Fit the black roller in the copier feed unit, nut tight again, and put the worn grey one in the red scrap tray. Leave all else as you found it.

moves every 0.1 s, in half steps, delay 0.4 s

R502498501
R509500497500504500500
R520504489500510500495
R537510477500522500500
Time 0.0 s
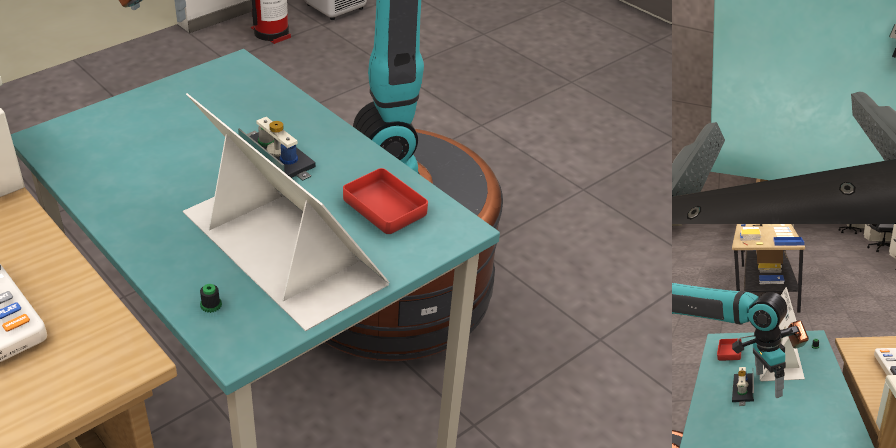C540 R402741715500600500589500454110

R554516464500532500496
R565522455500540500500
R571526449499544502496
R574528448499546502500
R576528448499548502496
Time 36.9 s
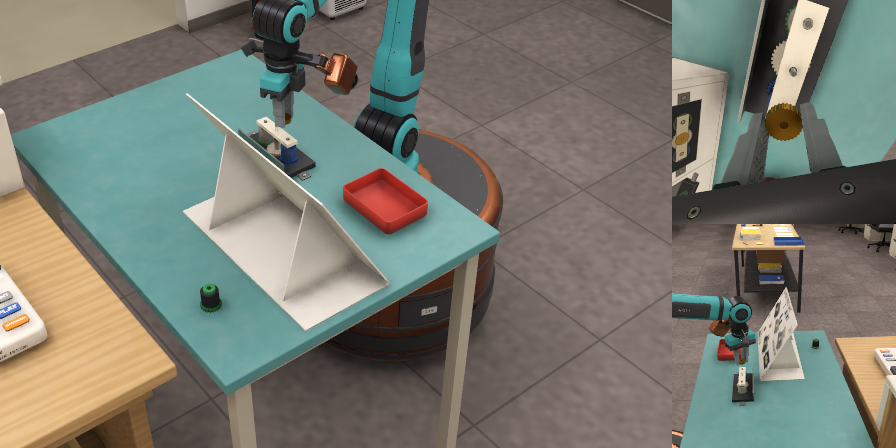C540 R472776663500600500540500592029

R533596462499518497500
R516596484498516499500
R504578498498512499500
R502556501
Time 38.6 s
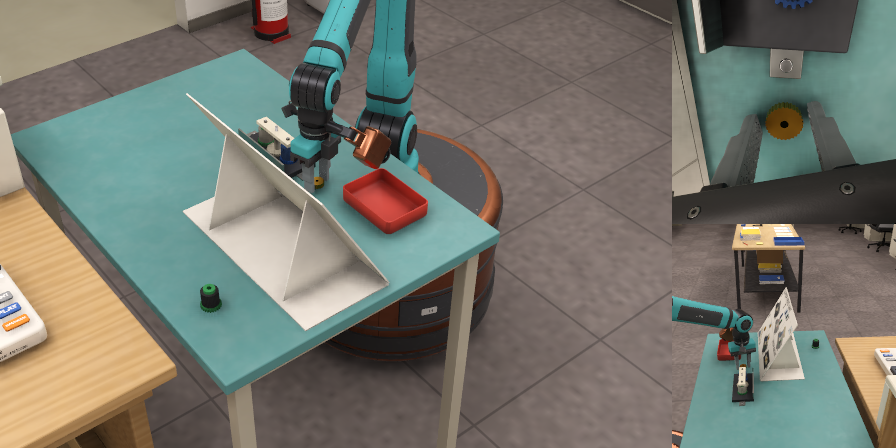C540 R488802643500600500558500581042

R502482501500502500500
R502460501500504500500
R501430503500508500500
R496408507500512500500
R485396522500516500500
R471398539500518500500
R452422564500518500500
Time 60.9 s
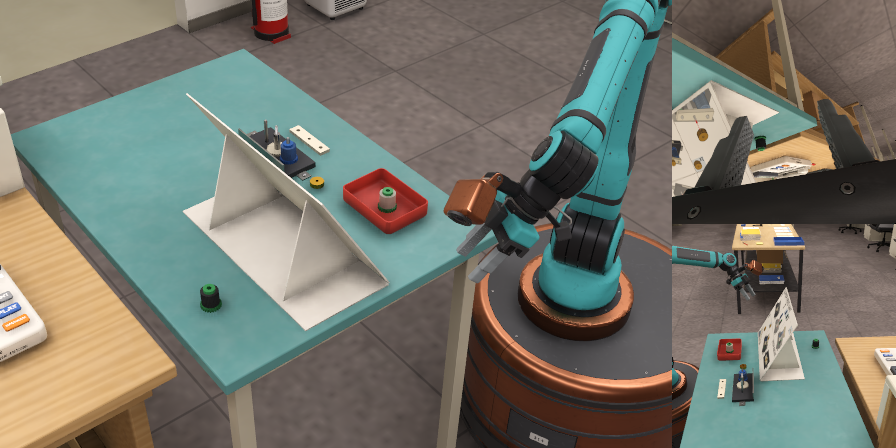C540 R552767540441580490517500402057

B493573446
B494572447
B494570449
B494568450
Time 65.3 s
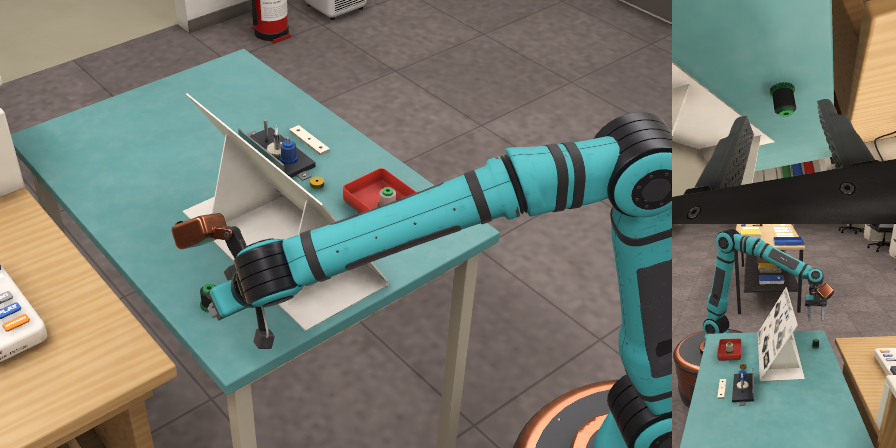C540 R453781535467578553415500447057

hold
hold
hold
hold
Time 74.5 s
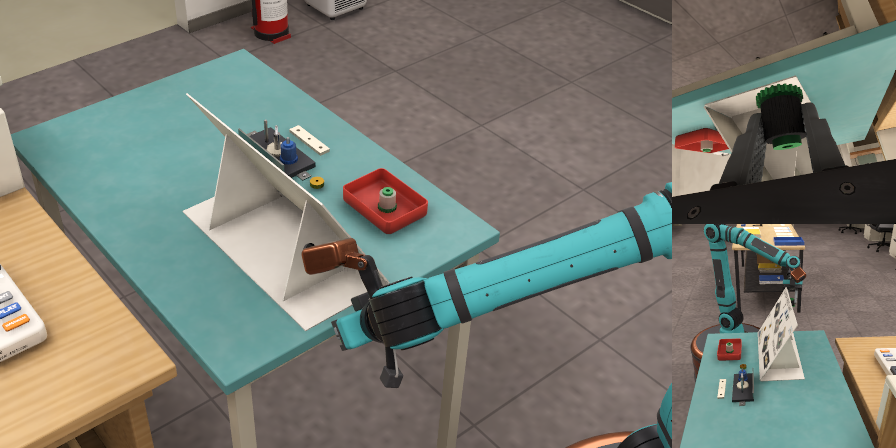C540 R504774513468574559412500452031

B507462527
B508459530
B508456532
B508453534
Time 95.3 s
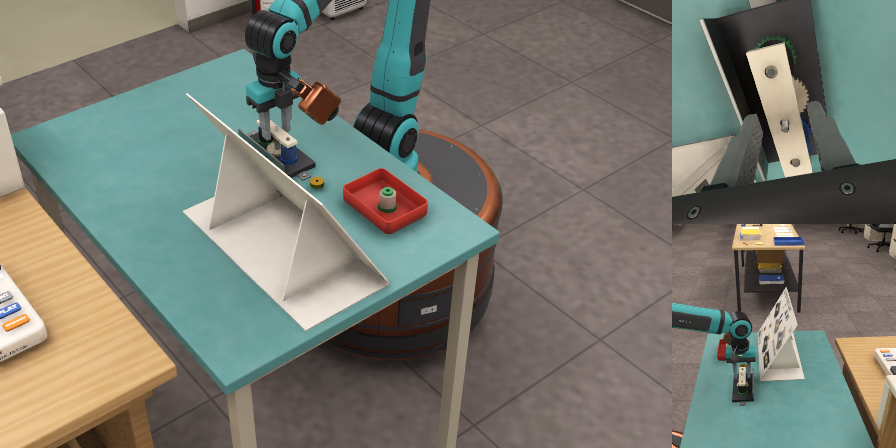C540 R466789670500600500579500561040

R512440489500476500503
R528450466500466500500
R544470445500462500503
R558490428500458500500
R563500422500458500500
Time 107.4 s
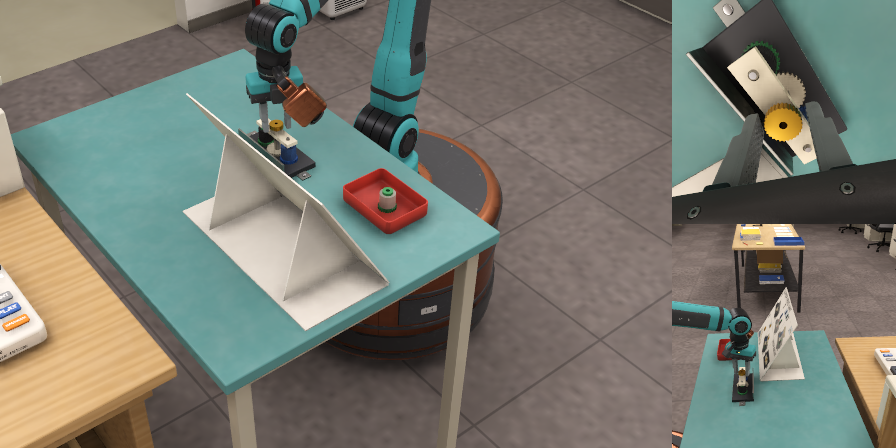C540 R466785671500600500595500530038

R502498501500366500500
R500498500502368501500
R500498500502372501500
R500498500502402501500
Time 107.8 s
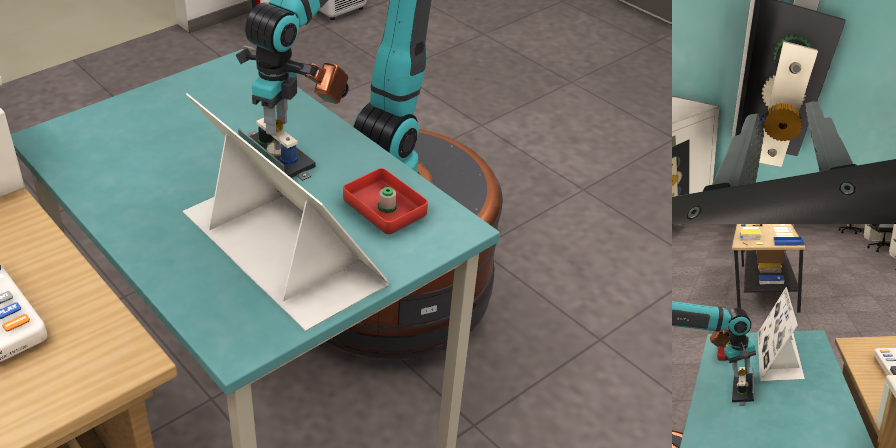C540 R466785671500600499533501594038

R502498501500438500484
R501498503500470500500
R501498503500490500500
R501498503502518501500
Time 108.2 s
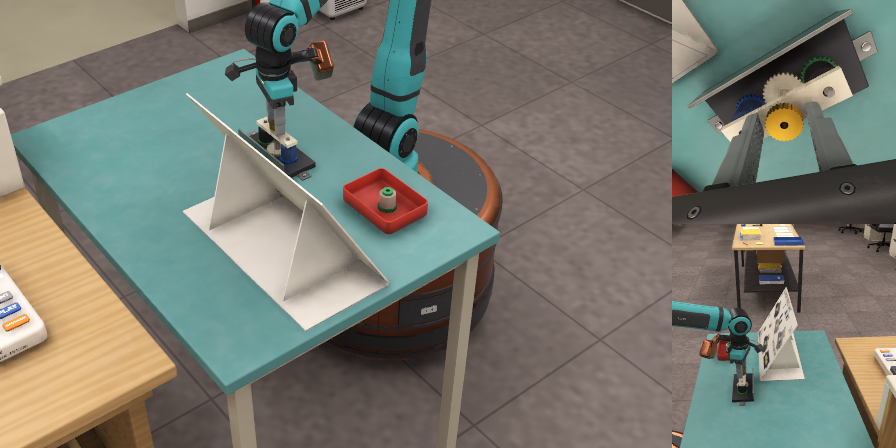C540 R466785671500600499464501593038

R502498501500548500500
R502498501500584500500
R502498501500612500500
R502498501500628500500
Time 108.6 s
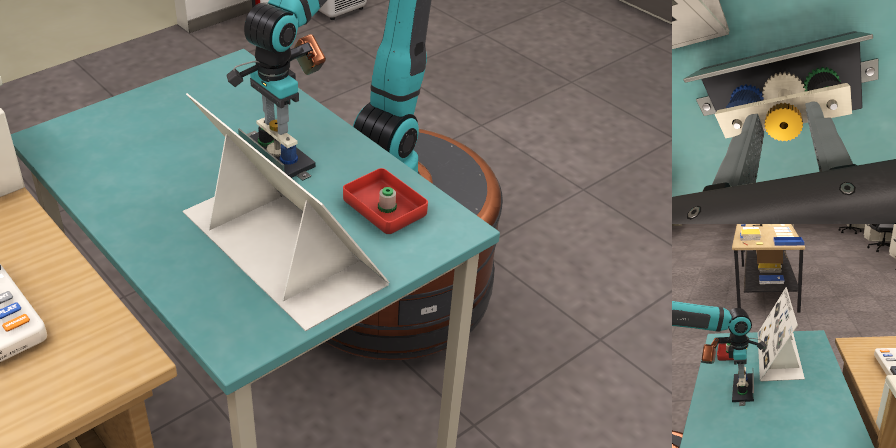C540 R466785671500600499439501579030

R502498501498634499490
R502498501498634499500
R502498501498634499500
R502498501498634499500
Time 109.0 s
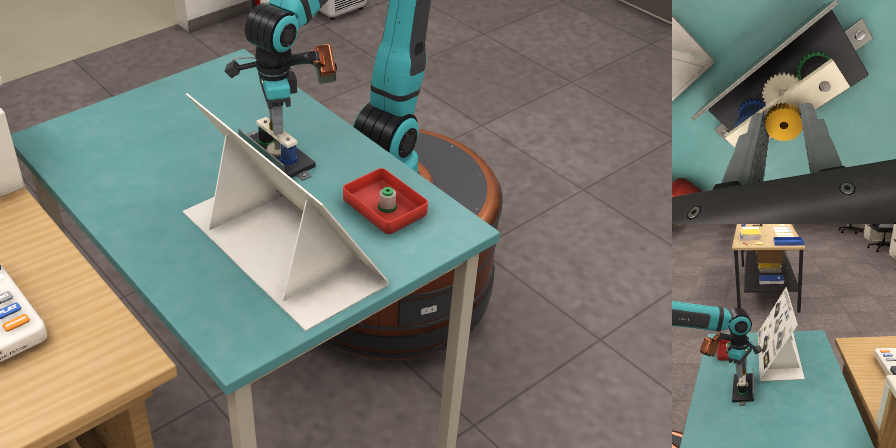C540 R466785671500600500477500597028

R502498501498634499500
R502498501498634499500
R502498501498634499500
R502498501500634500500
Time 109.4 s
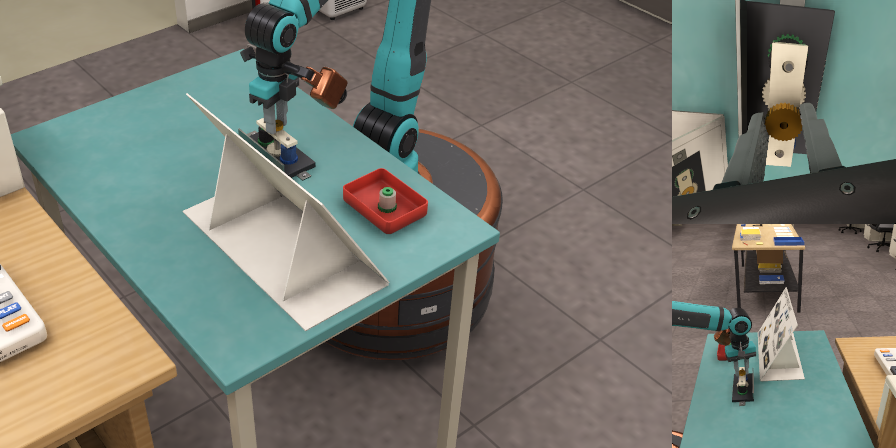C540 R466785671500600500564500577028

R502498501500634500500
R502498501500634500500
R502498501500634500500
R502498501500634500500
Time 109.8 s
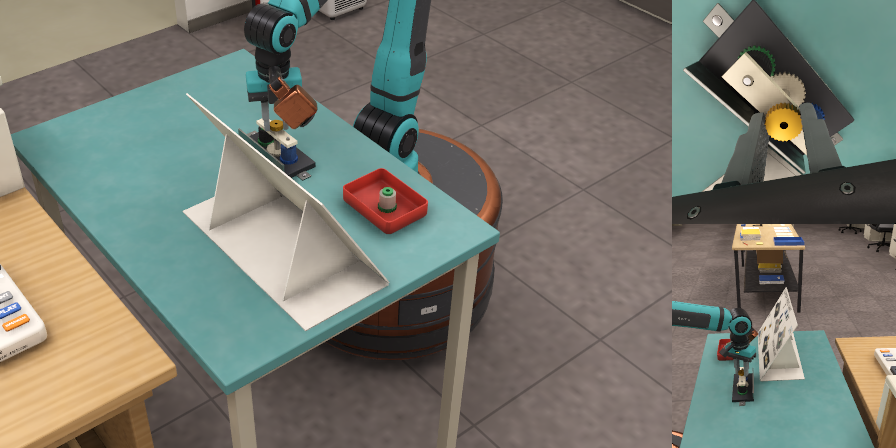C540 R466785671500600500600500505028

R502498501500634500500
R502498501500634500500
R502498501500634500500
R502498501500634500500
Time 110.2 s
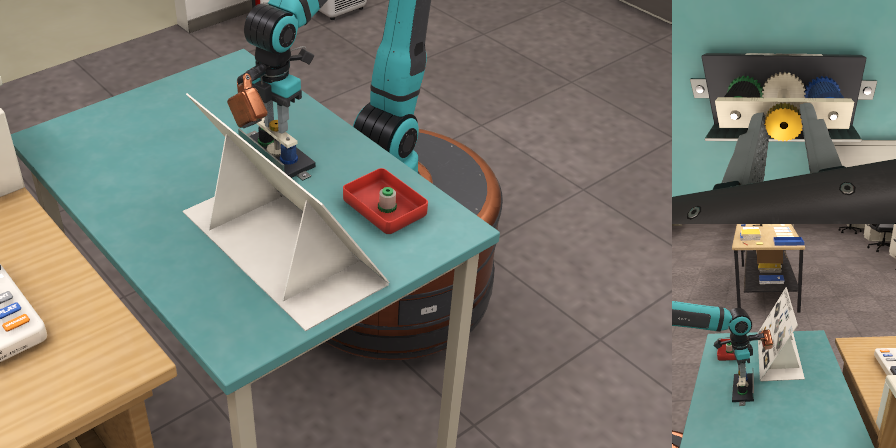C540 R466785671500600500571500430028

R502498501500634500500
R502498501500634500500
R502498501500634500500
R502498501500634500500
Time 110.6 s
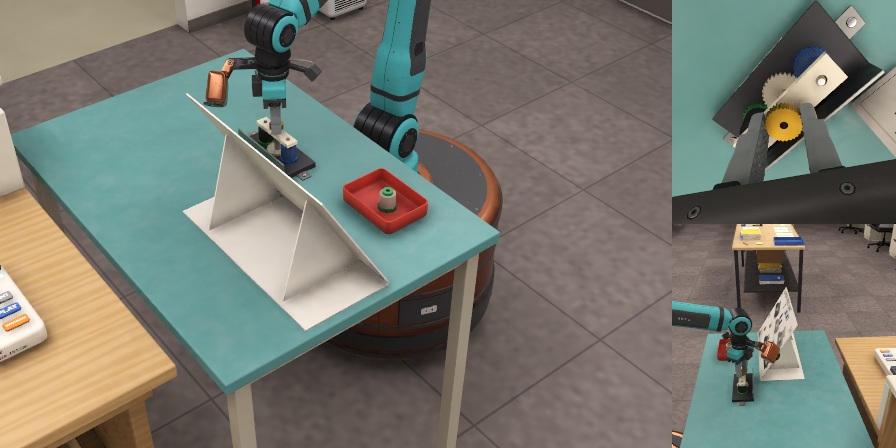C540 R466785671500600500497500400028

R502498501500634500500
R502498501500634500500
R502498501498626499500
R502498501498588499500
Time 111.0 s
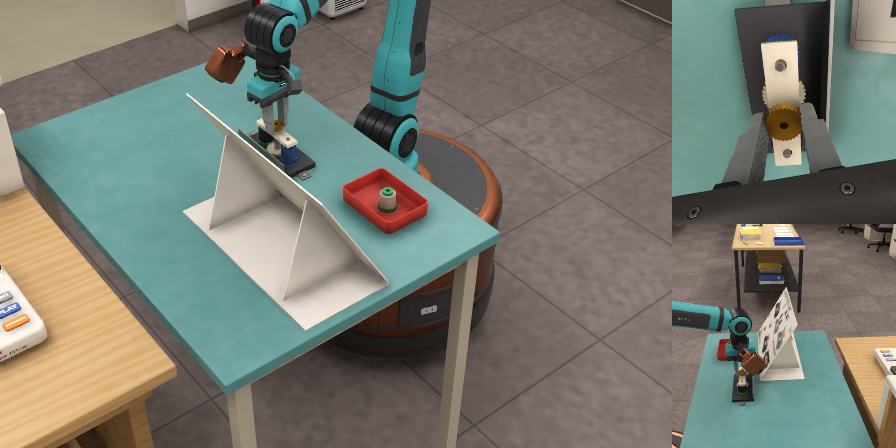C540 R466785671500600500424500434028

R502498501500544500500
hold
R502498501500502500500
hold
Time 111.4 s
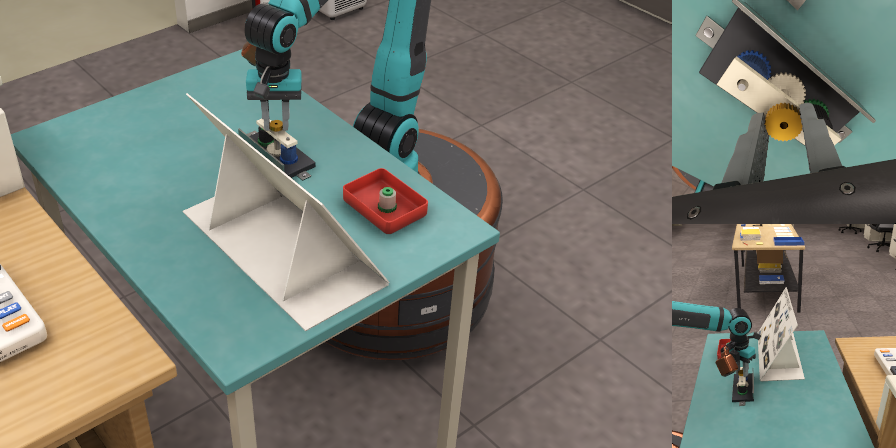C540 R466785671500600500400500508028

R502498501500500500510
R502498501500496500500
R502498501500486500500
R502498501500448500500
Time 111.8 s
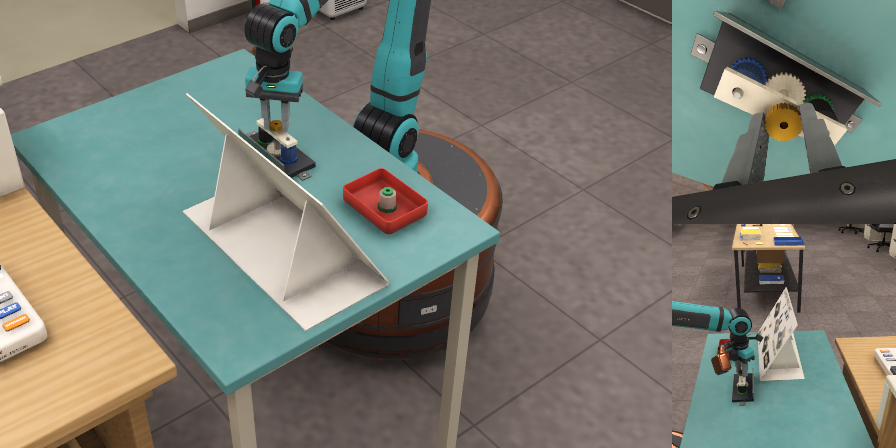C540 R466785671500600500402500519028

R502498501500406500500
R500498500500376500500
R499498502499366502500
R501498503499364502500
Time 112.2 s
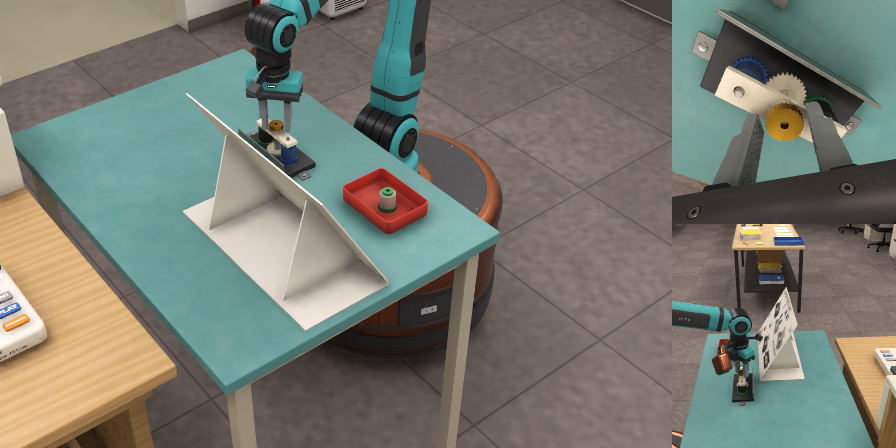C540 R466785671500600500401500514038

R501498503499364502500
R502498501500364500500
R502498501500364500500
R502498501499364502500
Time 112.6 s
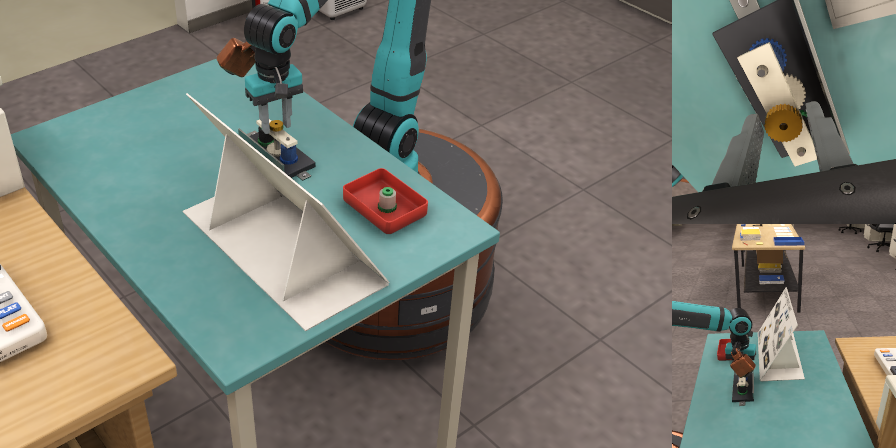C540 R466785671500600500417500444038

R501498503499364502500
R501498503499364502500
R502498501500364500500
R502498501500366500500
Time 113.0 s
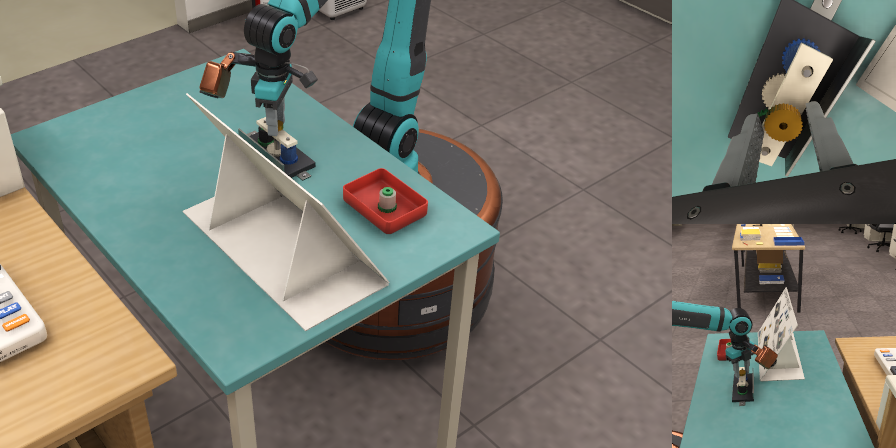C540 R466785671500600500486500401038

R502498501500366500500
R501498503498366499500
R501498503498364499500
R499498502500364500500
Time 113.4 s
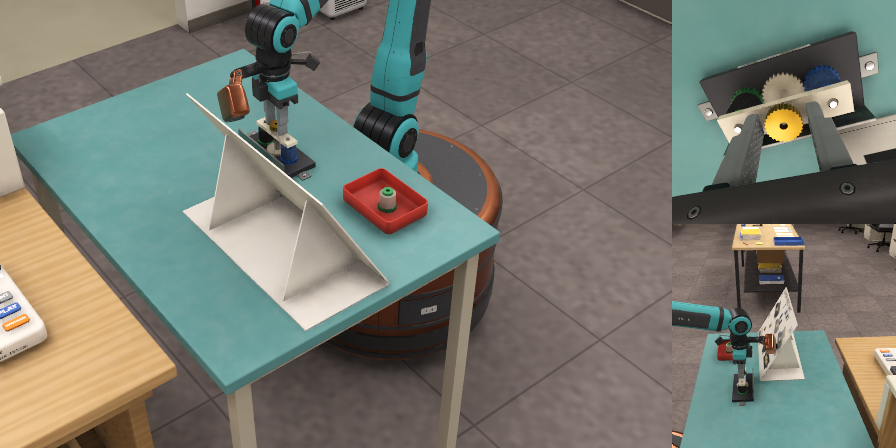C540 R466785671500600500564501423038

R500498500500364500500
R500498500500364500500
R502498501500364500500
R502498501500364500500
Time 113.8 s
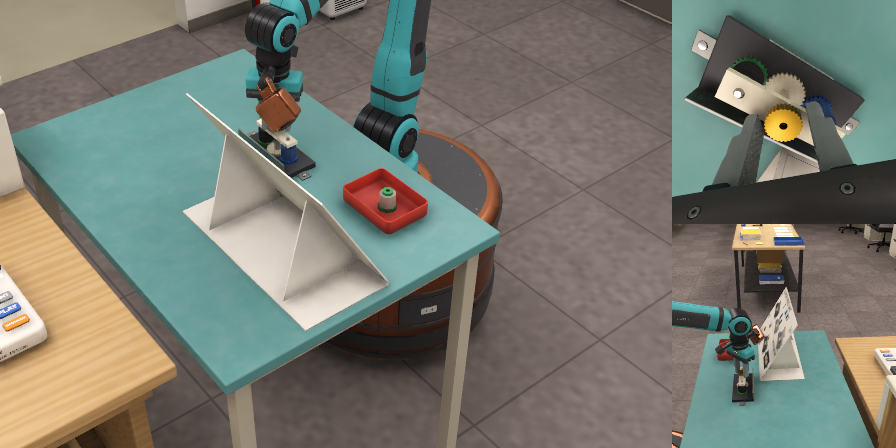C540 R466785671500600500600500496038

R502498501500366500500
R502498501502366501500
R501498503502364501500
R501498503502364501500
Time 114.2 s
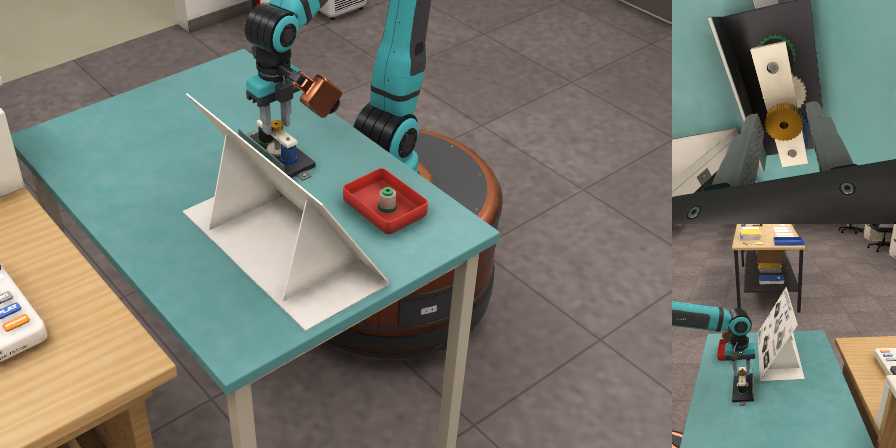C540 R466785671500600499570501571038

R499498502502370501500
R500498500500402500500
R502498501500438500484
R502498501500470500500
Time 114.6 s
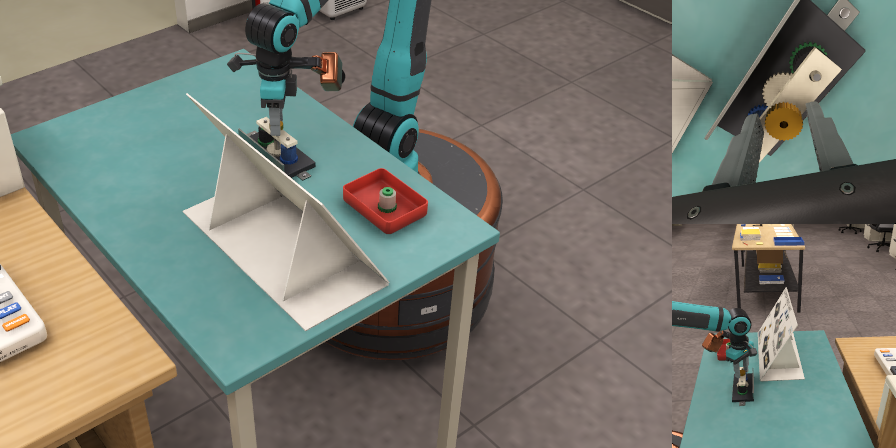C540 R466785671500600499494501600038

R502498501502490501500
R502498501502518501500
R502498501500548500500
R502498501500586500490
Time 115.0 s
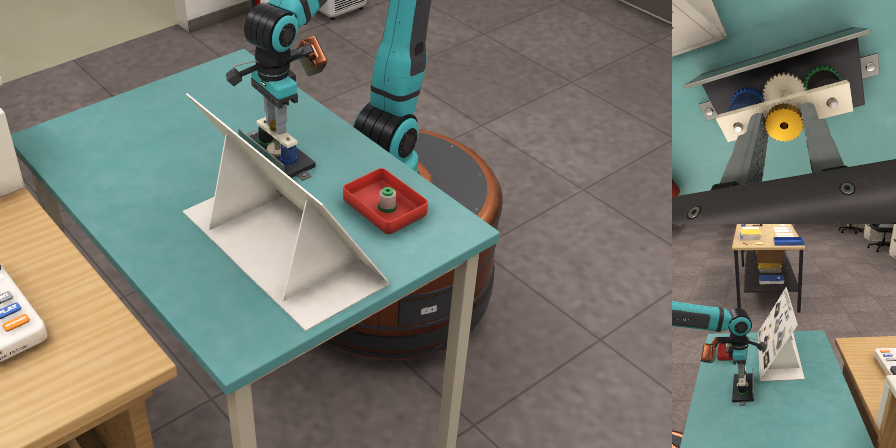C540 R466785671500600499442501581029

R502498501500612500500
R502498501500628500500
R502498501498632499500
R502498501498634499500
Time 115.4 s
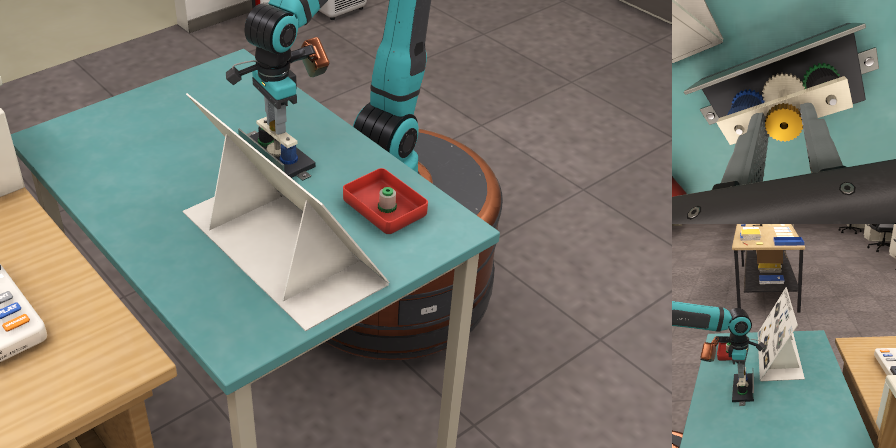C540 R466785671500600500454500589029

R502498501498634499500
R502498501498634499500
R502498501498634499500
R502498501498634499500
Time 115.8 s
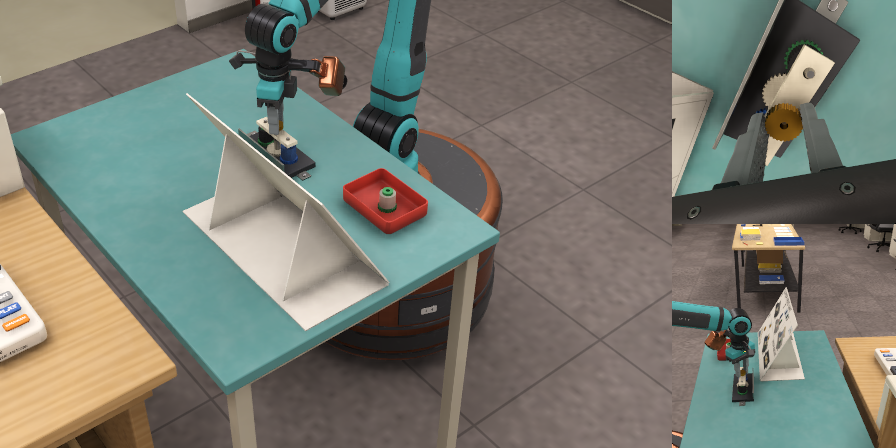C540 R466785671500600500529500596029

R502498501498634499500
R502498501498634499500
R502498501498634499500
R502498501498634499500
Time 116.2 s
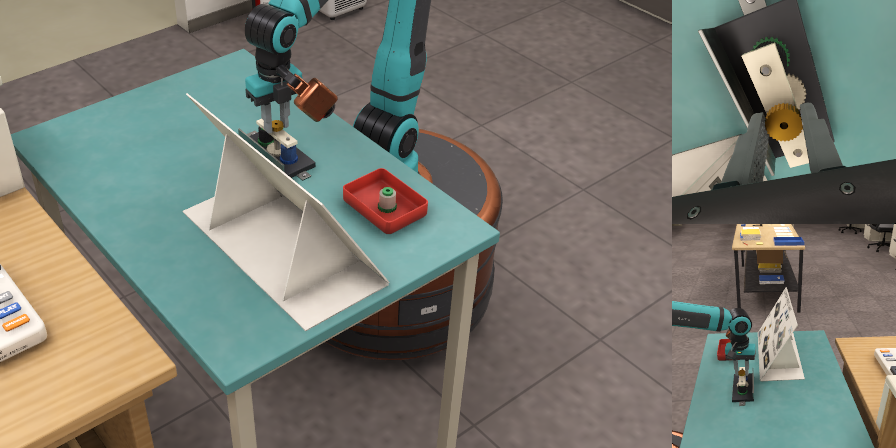C540 R466785671500600500590500544029

R502498501500634500500
R502498501500634500500
R502498501500634500500
R502498501500634500500
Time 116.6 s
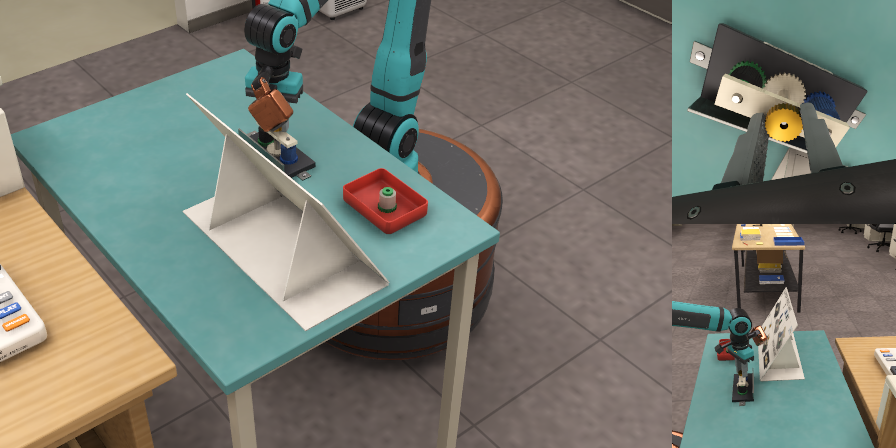C540 R466785671500600500593500464029

R502498501500634500500
R502498501500634500500
R502498501500634500500
R502498501500634500500
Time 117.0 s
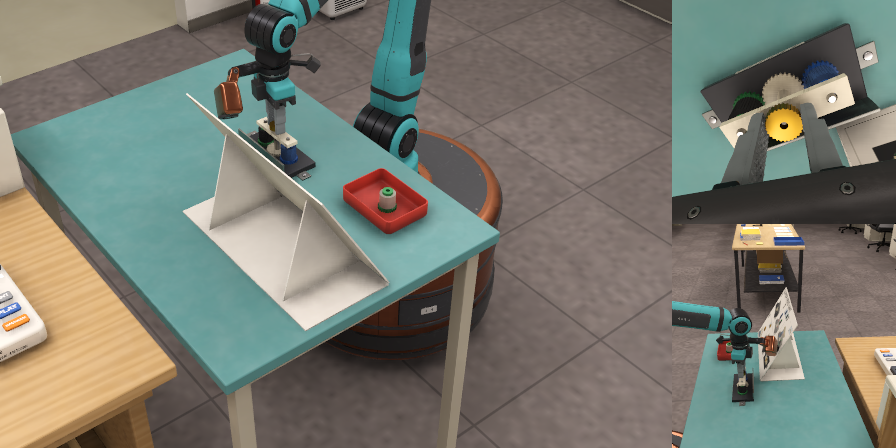C540 R466785671500600500536500407029

R502498501500634500500
R502498501500634500500
R502498501500634500500
R502498501500634500500
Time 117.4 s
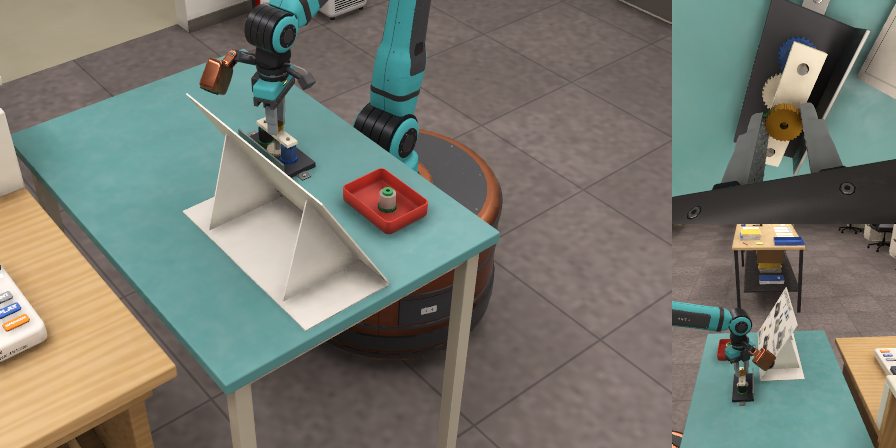C540 R466785671500600500456500410029

R502498501500626500500
R502498501500588500500
R502498501500544500500
hold
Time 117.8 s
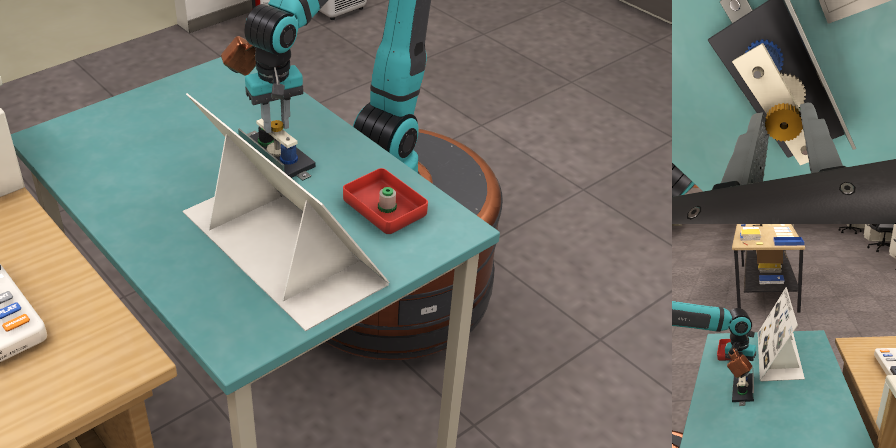C540 R466785671500600500404500471029

hold
hold
R502498501500496500510
R502498501500486500509
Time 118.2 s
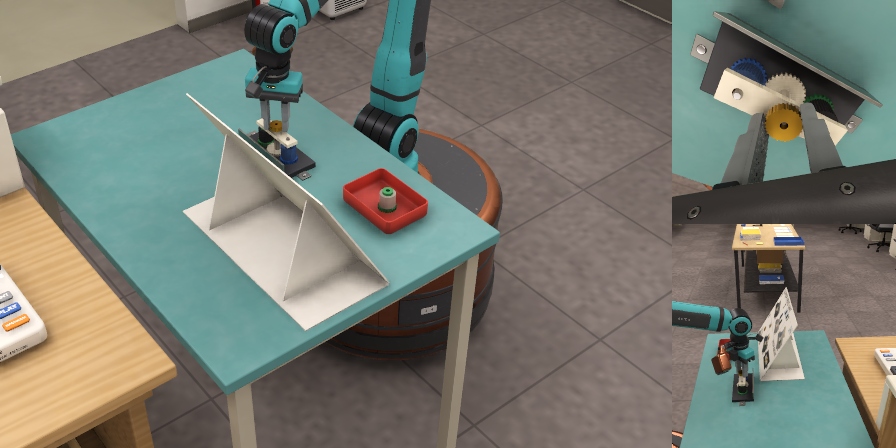C540 R466785671500600500402500520029

R502498501500446500500
R502498501500406500500
R501498503499376502500
R501498503499366502500
R501498503499364502500
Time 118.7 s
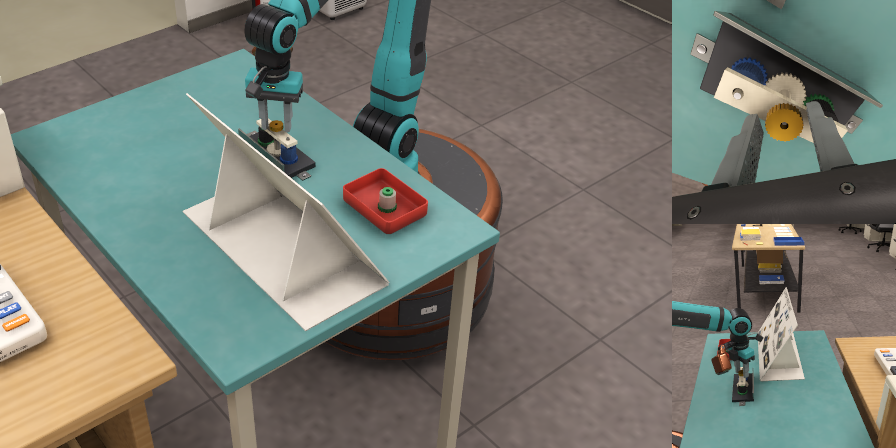C540 R466785671500600500402500517038

R502498501500364500500
R502498501500364500500
R502498501500364500500
R502498501499364502500
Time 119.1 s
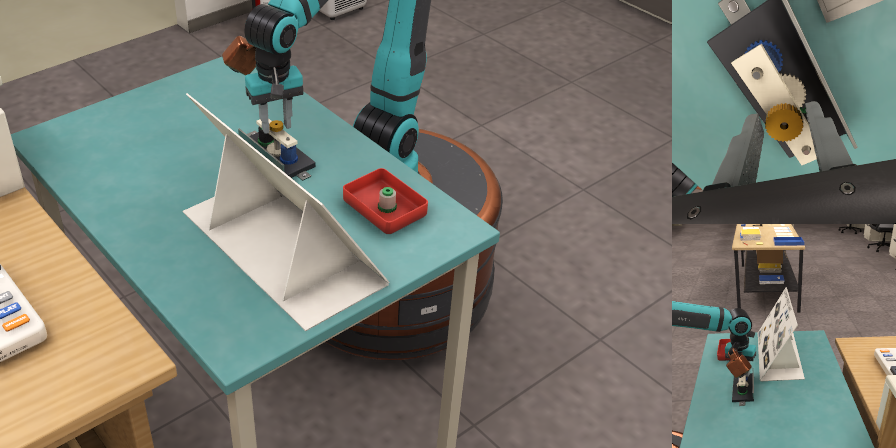C540 R466785671500600500411500454038

R502498501499364502500
R501498503499364502500
R499498502500364500500
R499498502498364499500
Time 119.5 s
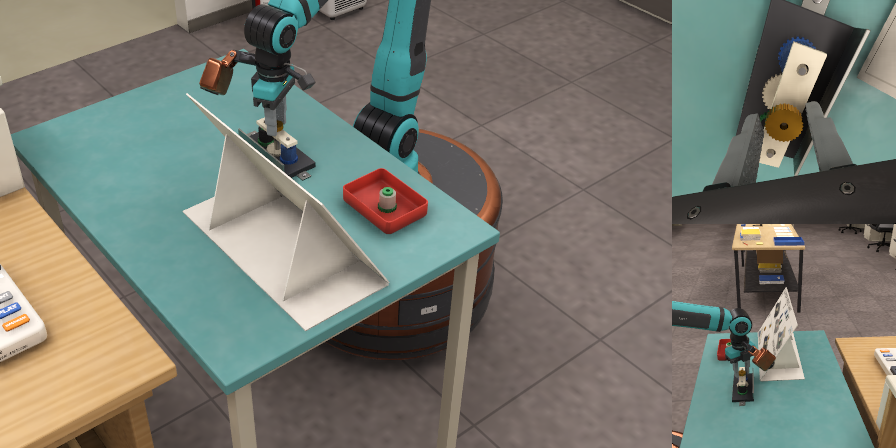C540 R466785671500600500475500403038

R500498500498364499500
R502498501498366499500
R502498501500366500500
R501498503500364500500
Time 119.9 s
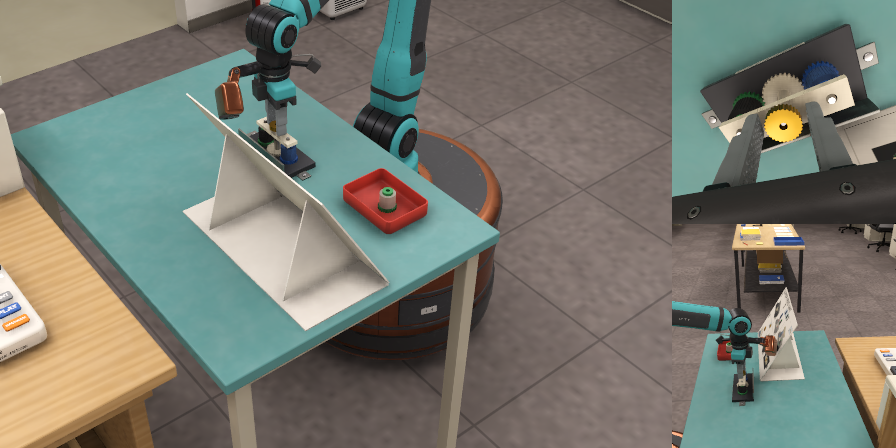C540 R466785671499600500555501417038

R501498503500364500500
R501498503500364500500
R502498501500364500500
R502498501500364500500
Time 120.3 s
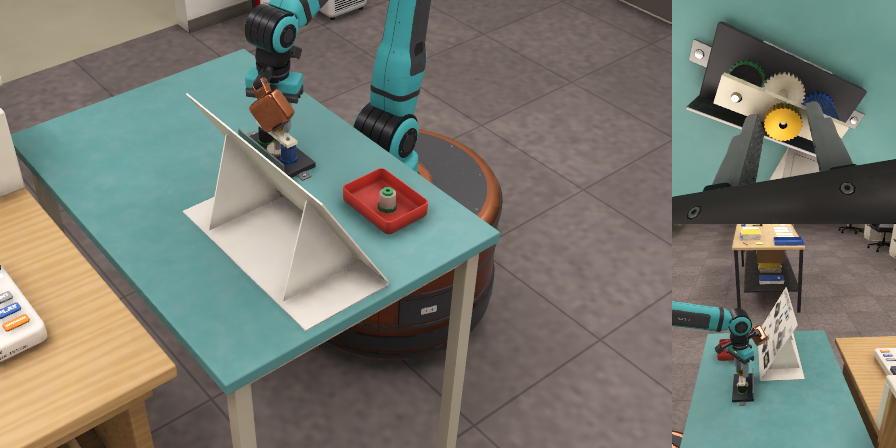C540 R466785671500600500599500485038

R502498501500364500500
R500498500500364500500
R500498500502364501500
R500498500502366501500
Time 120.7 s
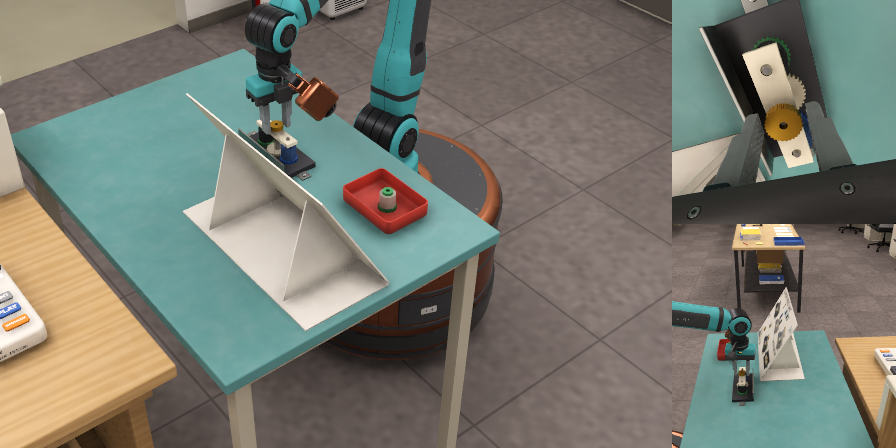C540 R466785671500600500577500563038

R501498503502372501500
R501498503500402500500
R502498501500438500484
R502498501500470500500
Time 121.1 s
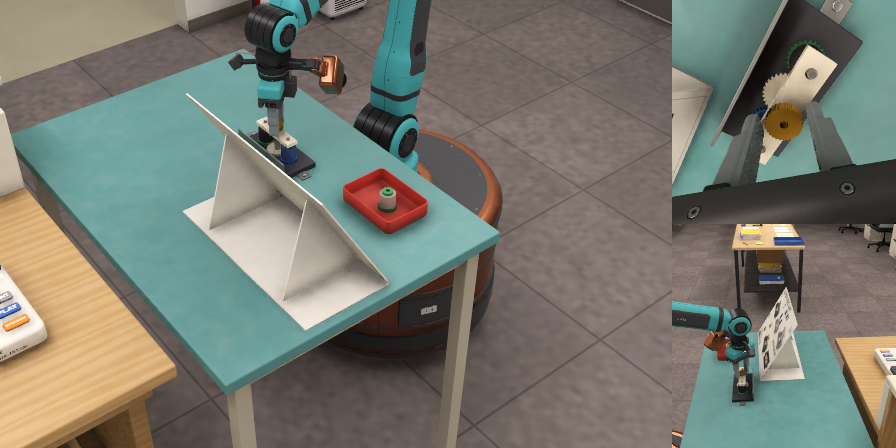C540 R466785671500600499504501600038

R502498501502490501500
R502498501502518501500
R502498501500548500500
R502498501500584500490
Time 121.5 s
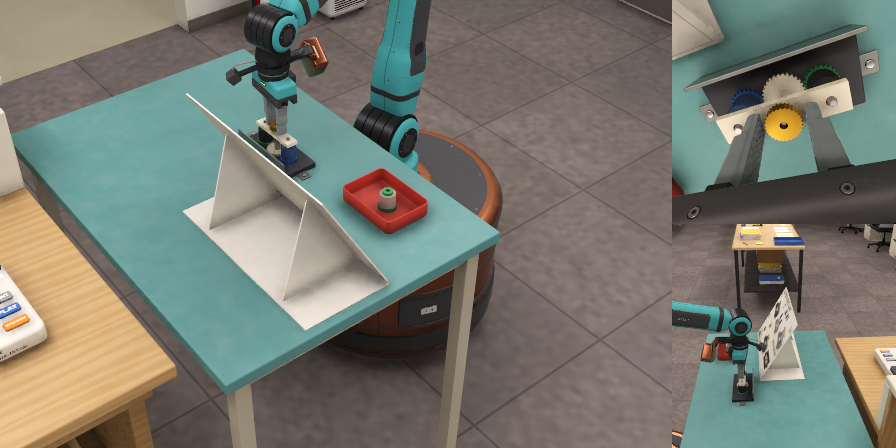C540 R466785671500600499444501583029

R502498501500610500500
R502498501500628500500
R502498501500632500500
R502498501498634499500
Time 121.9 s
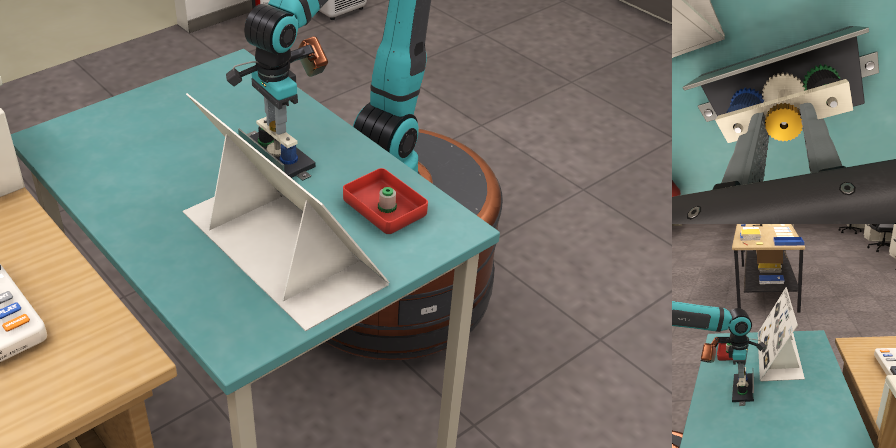C540 R466785671500600500449500586028

R502498501498634499500
R502498501498634499500
R502498501498634499500
R502498501498634499500
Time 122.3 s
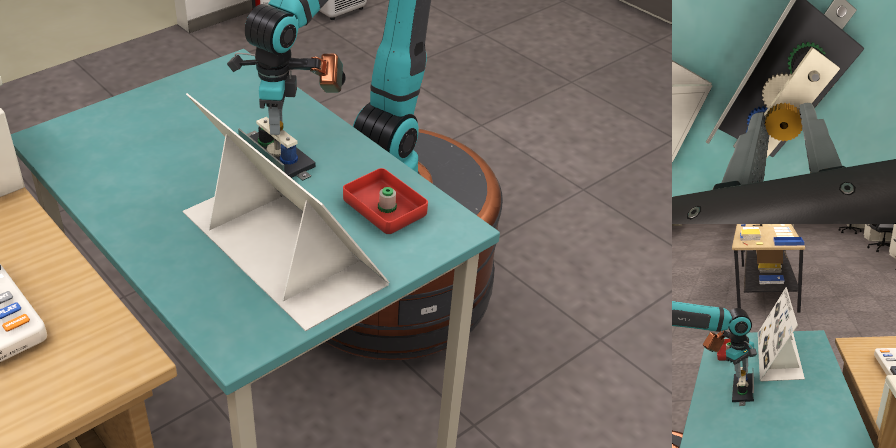C540 R466785671500600500519500598028

R502498501500634500500
R502498501500634500500
R502498501500634500500
R502498501500634500500
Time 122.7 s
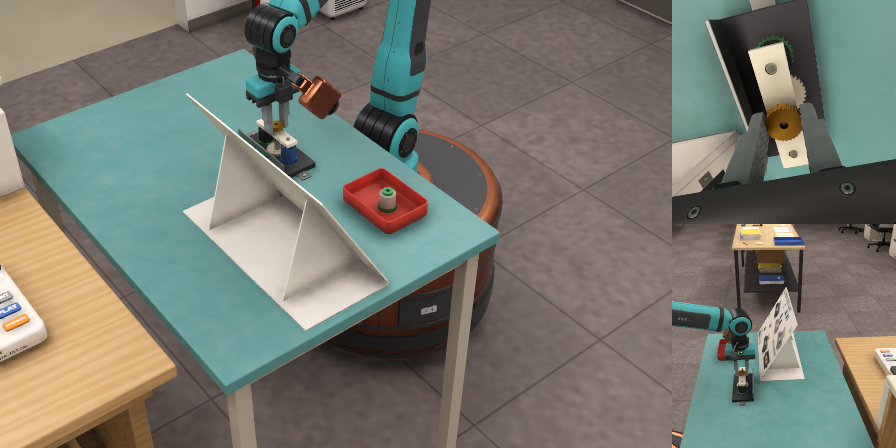C540 R466785671500600500579500562028

R502498501500634500500
R502498501500634500500
R502498501500634500500
R502498501500634500500
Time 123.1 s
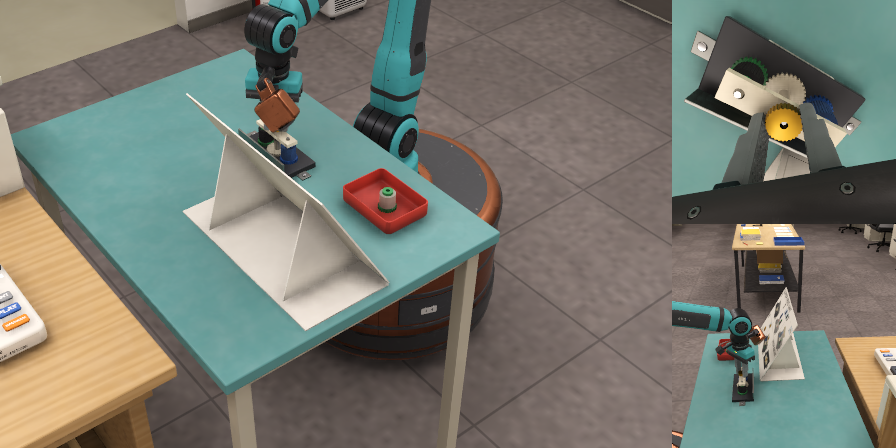C540 R466785671500600500596500474028

R502498501500634500500
R502498501500634500500
R502498501500634500500
R502498501500632500500
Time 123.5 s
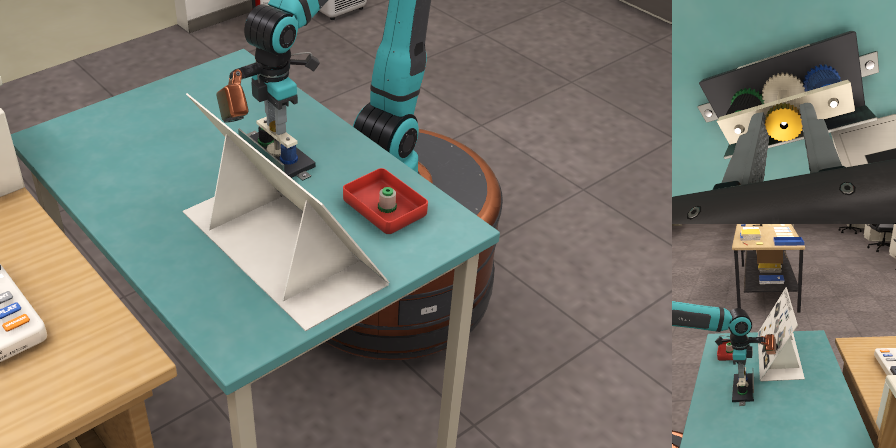C540 R466785671500600500546500411028

R502498501500632500500
R502498501500634500500
R502498501500626500500
R502498501500588500500
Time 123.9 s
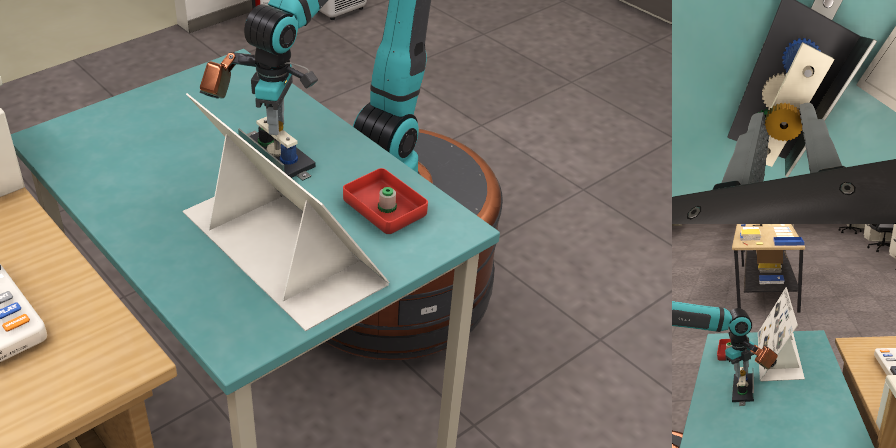C540 R466785671500600500466500406028

R502498501500544500500
hold
hold
hold
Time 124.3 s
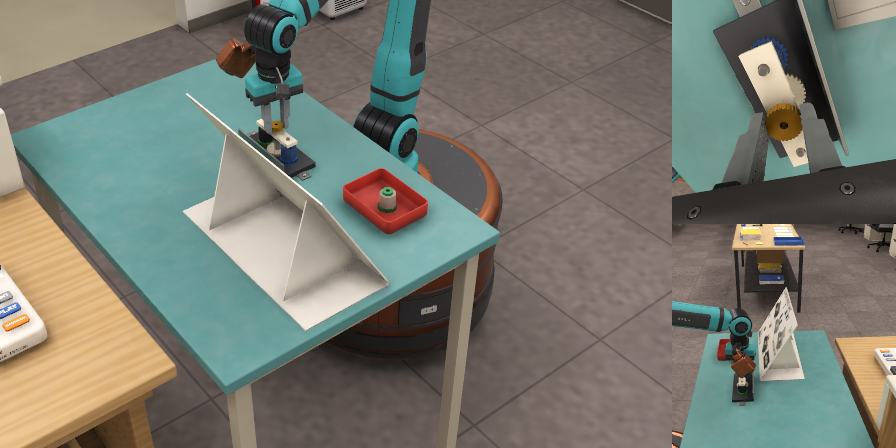C540 R466786671500600500413500451028

R502498501500496500510
R502498501500486500500
R502498501500448500500
R502498501500406500500
